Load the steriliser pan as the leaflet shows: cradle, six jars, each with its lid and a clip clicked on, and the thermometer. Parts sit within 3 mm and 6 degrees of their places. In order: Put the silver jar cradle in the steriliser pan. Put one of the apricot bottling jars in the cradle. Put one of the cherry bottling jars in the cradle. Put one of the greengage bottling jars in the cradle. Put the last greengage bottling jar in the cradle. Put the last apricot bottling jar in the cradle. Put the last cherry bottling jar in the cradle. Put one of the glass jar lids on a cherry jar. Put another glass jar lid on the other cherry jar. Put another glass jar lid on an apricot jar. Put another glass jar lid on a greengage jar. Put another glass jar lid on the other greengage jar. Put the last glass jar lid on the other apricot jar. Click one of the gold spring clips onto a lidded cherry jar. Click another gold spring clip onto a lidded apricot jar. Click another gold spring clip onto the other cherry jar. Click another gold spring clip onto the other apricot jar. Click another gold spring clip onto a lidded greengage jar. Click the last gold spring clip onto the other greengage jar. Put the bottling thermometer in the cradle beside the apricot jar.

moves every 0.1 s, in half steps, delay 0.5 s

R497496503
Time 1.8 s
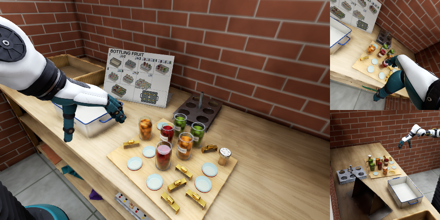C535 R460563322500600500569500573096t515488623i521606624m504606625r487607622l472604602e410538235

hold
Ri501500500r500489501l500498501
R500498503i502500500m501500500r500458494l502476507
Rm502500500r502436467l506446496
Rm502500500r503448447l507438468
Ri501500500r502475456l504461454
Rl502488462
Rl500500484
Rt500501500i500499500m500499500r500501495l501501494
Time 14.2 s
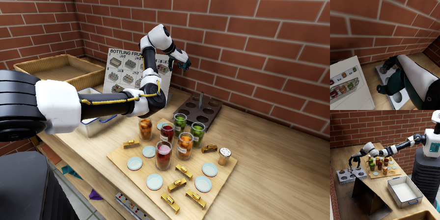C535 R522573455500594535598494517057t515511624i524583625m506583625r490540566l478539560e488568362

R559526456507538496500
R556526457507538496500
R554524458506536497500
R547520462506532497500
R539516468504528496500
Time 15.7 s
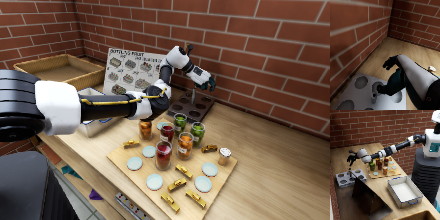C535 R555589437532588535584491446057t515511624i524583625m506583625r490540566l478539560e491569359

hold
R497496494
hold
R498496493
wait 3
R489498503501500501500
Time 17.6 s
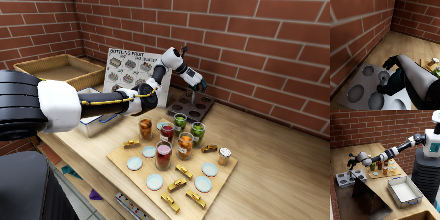C535 R545598446525589539584500446057t515511624i524583625m506583625r490540566l478539560e480572367

R497524494
R497518494
R497506494
hold
hold
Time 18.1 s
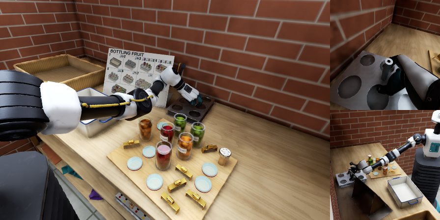C535 R546619446525589539584500446057t515511624i524583625m506583625r490540566l478539560e475575368

Rt500505500i500495500m500495500
hold
Rt500505500i500495500m500495500
Rt500504500i500495500m500495500
Rt500504500i500495500m500495500
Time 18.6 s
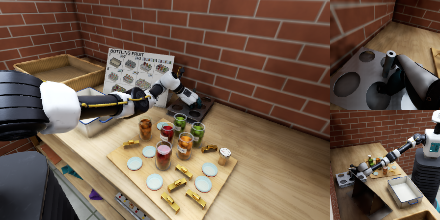C535 R545622446525589539584500446057t515511624i524583625m506583625r490540566l478539560e473575369

Rt500504500i500495500m500495500
Rt500504500i500495500m500495500
Rt500504500i500495500m500495500
Rt500504500i500495500m500495500
Rt500504500i500495500m500495500
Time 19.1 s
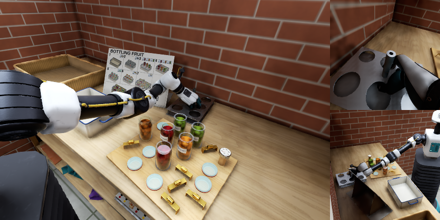C535 R545622446525589539584500446043t515517624i524575625m506575625r490540566l478539560e473575369

Rt500499500i500499500m500495500
Rt500499500m500495500
Rm500495500
Rm500495500
Rm500495500
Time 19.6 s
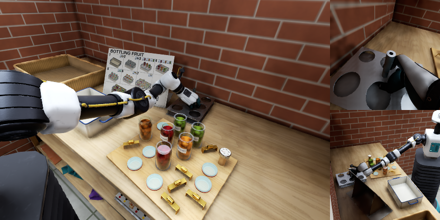C535 R545622446525589539584500447032t515522625i524569626m506568625r490540566l478539560e473575369

Rm500495500
Rm500494500
Rt500510498i500495499m500496498r500501499l500500499
Rt501518496i499491498m500493496r500500497l501500497
Rt502524494i499489497m500491494
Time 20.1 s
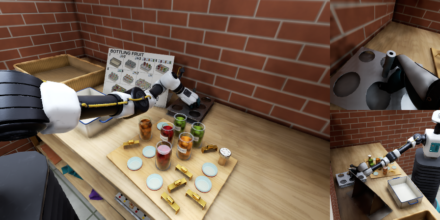C535 R545622446525589539584500446029t515520625i524569626m506560626r490540566l478539560e473575369

Rr500500497
Ri499489497m499490495r500500497l501500497
hold
Rr500500497
Rr500500497l500500498
hold
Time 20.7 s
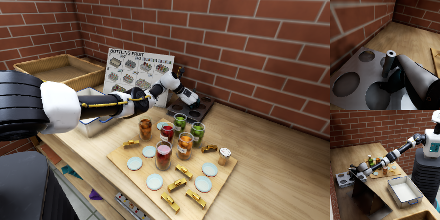C535 R545623446525589538585499447024t515524624i524567625m507558625r490540564l479539557e473575369

R499492496503500497500
R499488496501500496500r500501497l500501498
R497478497497500489500
R494464497491500483500
R494456497490500479500
R496458496490500482500t503516496i498489497m500493497r500501499l500501499
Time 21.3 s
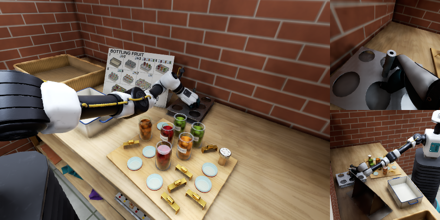C535 R545623446525589538584499446023t515524624i524566625m506558625r490540560l479539554e473575369

R496446493494500486500
R496428493
R496404493500500497500t504517496i499489497r500501499
R496386493500500500500
R490376496500498500500
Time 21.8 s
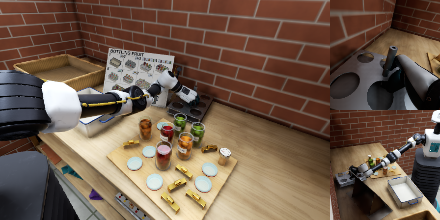C535 R545618446536588533584486447018t514528623i524566625m506556624r490541558l478540552e470574372

R484370499500496500500
R479374502500494500500
R479372502500494500500
R479376502500494500500
R479380502500494500500
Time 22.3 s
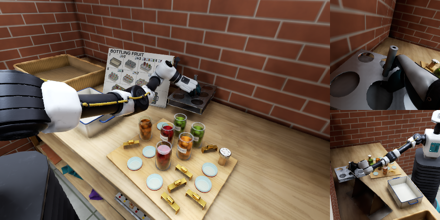C535 R545599446539587531583481448018t515528623i523566625m506556624r490542556l478541551e474572370

R472394503500494500500
R465412505501492499500
R448440508501486499500
R427466516500478500500
R406484520500470500500
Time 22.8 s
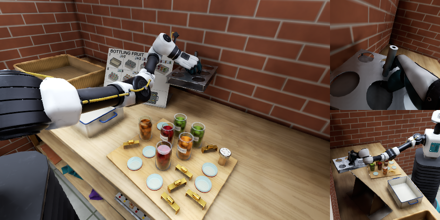C535 R541569448538587532585481452018t515528623i523566625m506556624r490542556l478541551e473562375

R391492520500468500500
R384494516501464501500
R383492509501464501500
R383492504500462500500t502516495i499488496m500494497r500501499
R383492501500462500500
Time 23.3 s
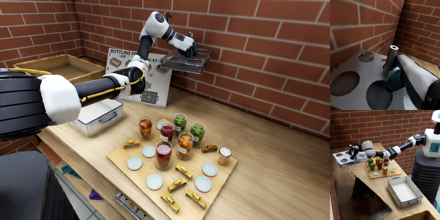C535 R528555452534587536591480462018t515528623i523566625m506556624r490542556l478541551e468561377

R381494494500462500500
R384494485501462501500
R385494475499460501500
R385492470499460501500
R385492464499460501500
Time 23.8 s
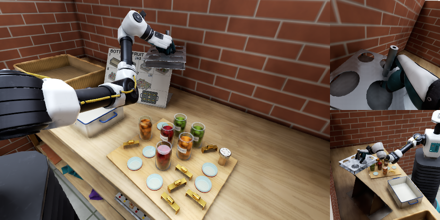C535 R500555456522587545598480491018t515528623i523566625m506556624r490543556l478541551e461572376

R387492458501460501500
R392498451500460500500
R397506445500462500500
R401520438499462501500
R408530434499464501500
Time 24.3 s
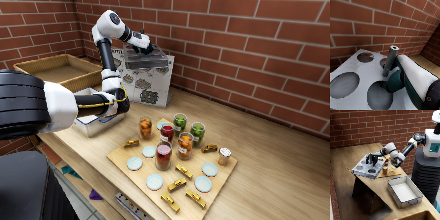C535 R471555452506587549595480523017t515528623i523565625m507556624r490543556l478541551e451582373

R414538428499466501500
R419540425500468500500t504516496m499494499
R424538424500468500500
R428536425499470501500
R435530432499474501500
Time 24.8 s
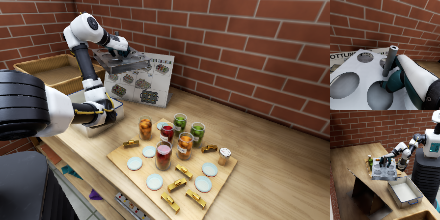C535 R444558440489587549583480553017t515528623i523565625m507556624r490543556l478541551e439593367

R444526443500478500500
R458516457500484500500
R473510471500488500500
R486500483
R494498492
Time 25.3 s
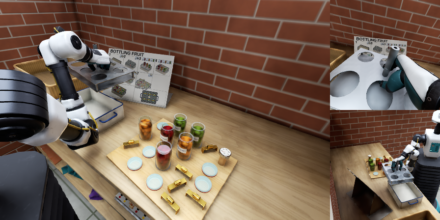C535 R425569423477587544566481572018t516528623i523565625m506556625r490543556l478541551e423606351

hold
R500494497499500501500
hold
R499492496
hold
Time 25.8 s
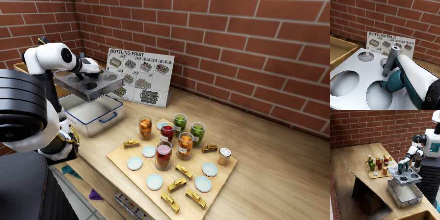C535 R417573415472587542558480579018t516528623i523565625m506556625r490543556l478541551e414608343

B499505493
B498513480
Rt501516496m500494497 B496523464
R494490492501500499500 B495533450
B494541439
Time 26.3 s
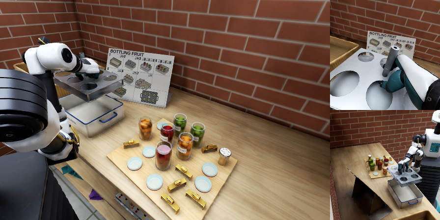C535 R417573415472587541558481579018t516528623i523565625m506556625r490543556l478541551e414608343

B494546430
B494549425
B494551422
B494551422
B494548427
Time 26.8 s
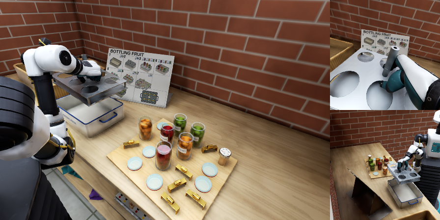C535 R424573406477587544566481572018t515528623i523565625m506556625r490543556l478541551e411608333

B494544434
B495537444
B496528457
B497518472
B498508487
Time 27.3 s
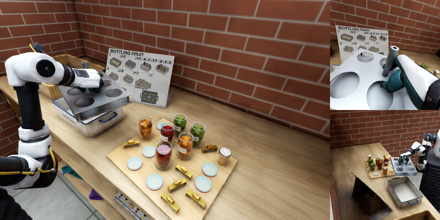C535 R434573383489587549583481552018t515528623i523565625m506556625r490543556l478541551e404608316

Rt503516496
hold
hold
hold
hold
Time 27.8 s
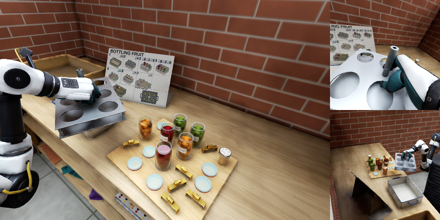C535 R437573369497587550590481539018t515528623i523565625m506556625r490543556l478541551e399609308

hold
hold
hold
R492496506500498500500
R483502517500494500500
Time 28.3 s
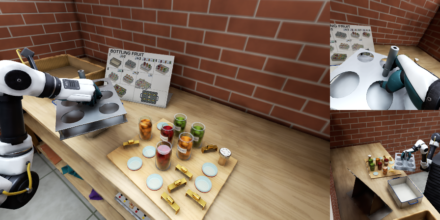C535 R438573368497587550590481538018t515528623i523565625m506556625r490543556l478541551e398608308

R472510537500488500500
R464518557500482500500
R455526576500478500500
R449530584500474500500
R445532589503474500500
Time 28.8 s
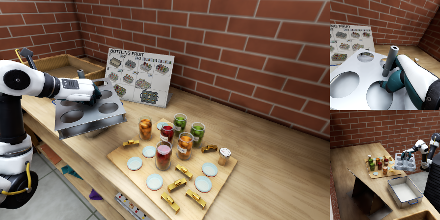C535 R437574369497587550590481539018t515528623i523565625m506555625r490543556l478541551e397608308

R445532589503474500500
R445532589503474500500
R447532590500472500500
R449530587500474500500
R453526580503476500500
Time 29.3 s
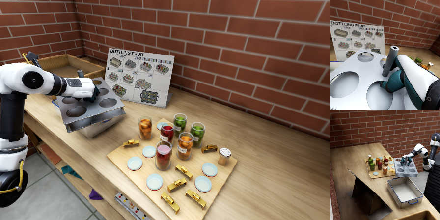C535 R428581386488587548582481554018t515528623i523565625m506555625r490543556l478541551e389607309

R460520564503480500500
R468512550503484500500
R478504534503490500500
R486500520503494500500
R493496507500496500500
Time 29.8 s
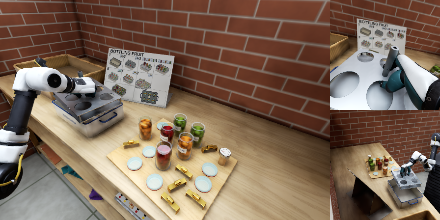C535 R416590407479587544569482570017t515528623i523565625m506556625r490543556l478541551e386605312

hold
hold
hold
hold
hold
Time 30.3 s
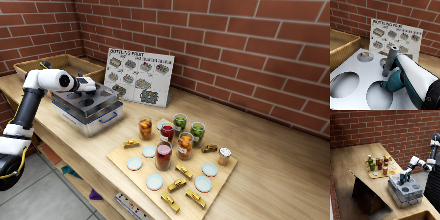C535 R409595419473587542560481577017t515528623i523565625m506556625r490543556l478541551e386602316

hold
R500492497
hold
hold
hold
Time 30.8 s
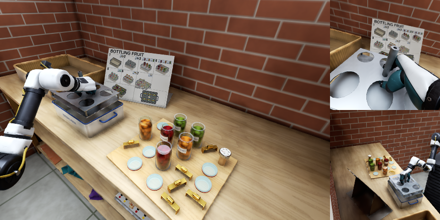C535 R409595419473587542560481578017t515528623i523565625m506555625r490543556l478541551e386602316

R497504500499504499500
R496516501497506497500
R496538501494504497500
R499550501496504499500
R499562499
R500562497
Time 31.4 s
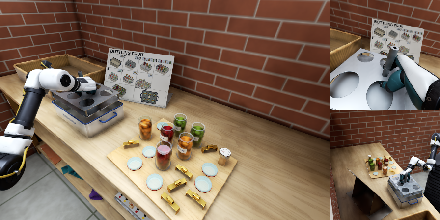C535 R409595419473587542560481578017t515528623i523565625m506555625r490543556l478541551e387602316

R499558496
R499556496
R497542497
R499528499
R499512499
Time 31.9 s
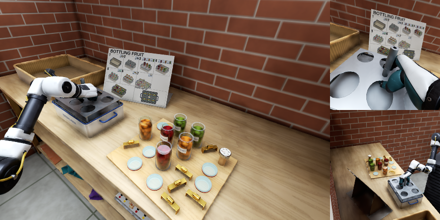C535 R409607420475588540562483576017t515528623i523565625m506555625r490543556l478541551e385605312

R499504499
hold
hold
hold
R497496494500500497500
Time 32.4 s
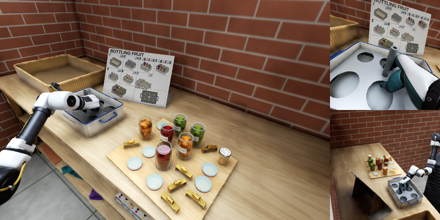C535 R409620420475588540562483576017t515528623i523565625m506556625r490543556l478541551e386608308

R497500494
R497504494
R499502496501502499500
R499500496
hold
hold
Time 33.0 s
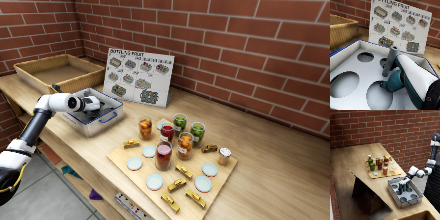C535 R409621420476589540562482576017t515528623i523565625m506556625r490543556l478541551e386608307

R499488496
R499482496
R500480494500500500500
R500484494
R501494496
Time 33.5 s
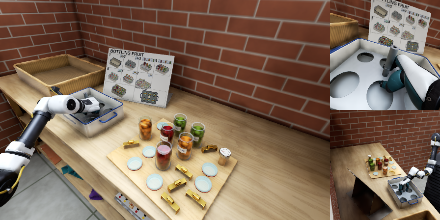C535 R409622420477588541563481576017t515528623i523565625m507556625r490543556l478541551e385608307

R500502497
R500504497
R497502497
hold
hold
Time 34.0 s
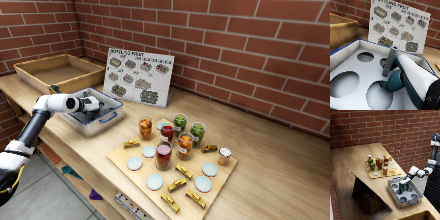C535 R409621419477589540563482576017t515528623i523565625m507556625r490543556l478541551e385608307

R499488499500498500500
R499482499
R499480499501498499500
R499484499501498499500
R499494496500498500500
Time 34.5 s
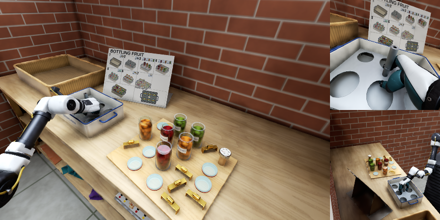C535 R409622419477589540563482576017t515528623i523565625m507556625r490543556l478541551e385608306

R500502497
R500504497
R499502499
hold
R497496497
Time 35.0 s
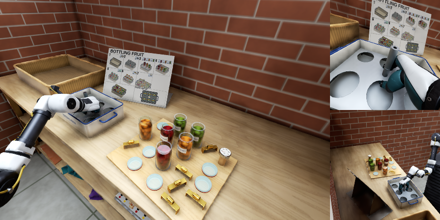C535 R409621419476589540561482577017t515528623i523565625m507556625r490543556l478541551e386608307

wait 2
R499500499t502508498i500494498m499497498
Rt500499500i500499500m500499500
Rt500498500i500502500m500502500
Rt500496500i499504500m500504500
R497498497t500490501i500511500m500517500r500499502l500499501
Rt500482500i500517500m500523500r500498507l501497503
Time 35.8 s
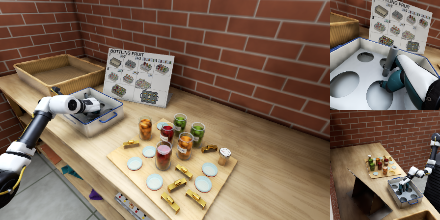C535 R409623419476589540561482577017t515528623i524565625m506556625r490543556l478541551e386608307

Rt500488500i500511500m500520500r500499505l501498505
Rt500495500r500497505
Rr500499506
Rt499499501r500499507l500501503
Rr500501506
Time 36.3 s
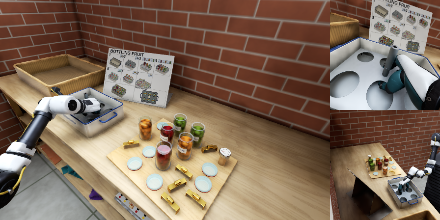C535 R409623419476589540561482577041t515518624i524577625m506571625r490542558l478540552e386609307

Rt498499501l500500503
Rr500501500
Rr500500499
Rr500500498
Rt499504499i500495500m500495500
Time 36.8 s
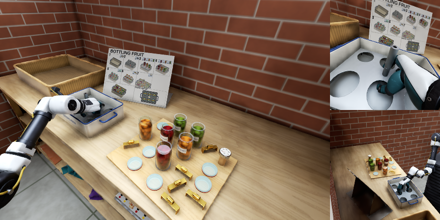C535 R409622419476589540561482577054t516512624i523582625m506581625r490540568l478540558e386608307

hold
Ri500495500m500495500
Rt499504500i500496500m500495500
Rt500504500i500496500m500495500
Ri500496500m500496500
Rt500504500i500497500m500496500
Rt500504500i500497500m500496500
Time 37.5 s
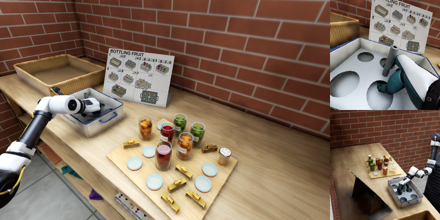C535 R409623419476589539561482577046t515516624i523577625m506577625r490540566l478539559e386608307

Ri500497500m500496500
Rt500504500i500497500m500496500
Rt500504500i500497500m500496500
Ri500497500m500496500
Rt499504500i500497500m500496500
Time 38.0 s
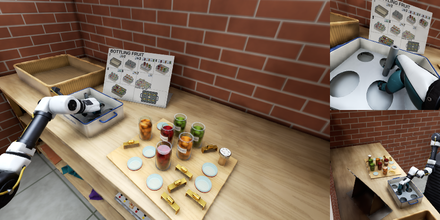C535 R409623419476589540561482577035t515521624i523571625m506570625r490540566l478539559e386609307

Rt499504500i500502500m500496500
Rt500501500m500496500
Rt500499500m500495500
Rm500495500
Ri500501500m500495500
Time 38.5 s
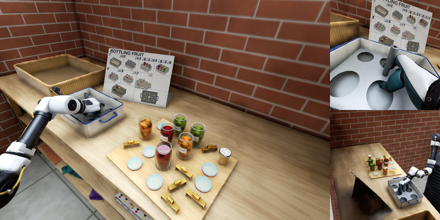C535 R409623419476589540561482577025t515526624i523568625m506564625r490540566l478539559e386609307

Rm500495500
Rt500504499i500499500m500499499
Rt501513497i500495499m500496497r500500498l501500499
Rt501516496i500493499m499494496r500500497l501500497
Rt501515496m499493497
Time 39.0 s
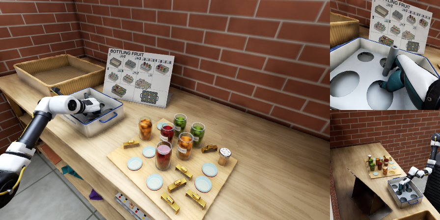C535 R409623419476589540561482577023t515526624i523570625m506557626r490540566l478539559e386609306

Rt501516495i499495499m499492496r500500497
Rt502518495i499494499m500491496r500500497l501500498
Rt502519494i499494498l501500498
Rr500500497l500500498
Rl500500498
R499494499r500500497l500500498
R499486499
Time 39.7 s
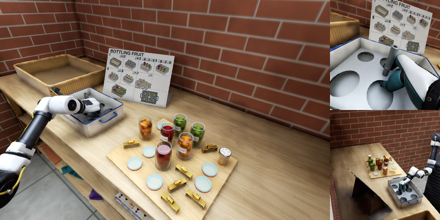C535 R409623419477589540561482577017t515529624i523566625m506556625r490541563l479539555e386609306

R497482500t501518495r500501497l500501498
R496482501
R496488501r500501497
R497496500
R499500499r500501498l500501499
R499500499
R497500497
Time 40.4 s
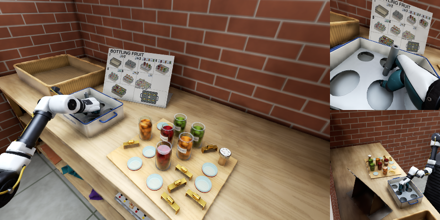C535 R409622419476589539561482577017t515530623i523567624m506556625r490541558l479540552e386608307

hold
hold
hold
Rt501509498i500497500m500495498
Rt500499500i500499500m500499500
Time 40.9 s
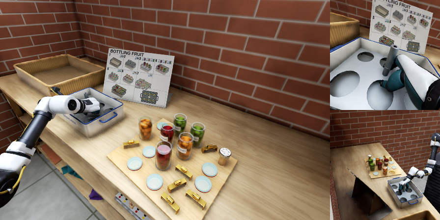C535 R409623419477589540561482577017t515530624i523567624m506557625r490542556l478541551e386608307

Rt500498500i500502500m500502500
Rt500496500i500504500m500504500
Rt500490500i500511500m500516499r500499502l500499501
Rt500483500i500519500m500525499r500497504l501498505
Rt500487501i500513501m500519500r500498507l500499504
Ri500503500r500499506l500499503
Ri500496500r500500505l500500502
Rt499497500r500500503
R499500499r500500502l501500502
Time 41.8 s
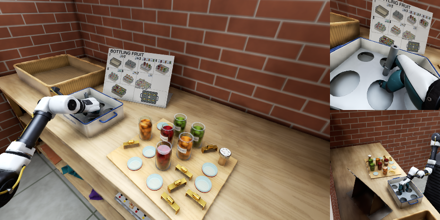C535 R409623419476589540561482577034t515522624i523575625m507567625r490542557l478541551e386608307

hold
Rt499497500l500500502
Rt499497500
Rt499496500l500500502
R499498499t499494499i500502500m500502500
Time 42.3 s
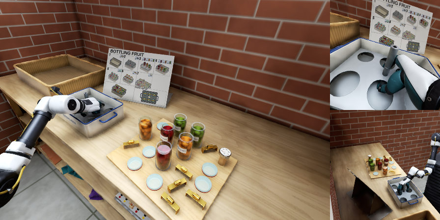C535 R409622419476589540561482577053t516513624i523581625m507582625r490540566l479539558e386608307

R497488497
R497474497t498494500
R499446499t499498500
R499422499t500502500
R499398499t501503500
R499390499
R503394497
R508412491499502499500t500496500i500505500m500505500
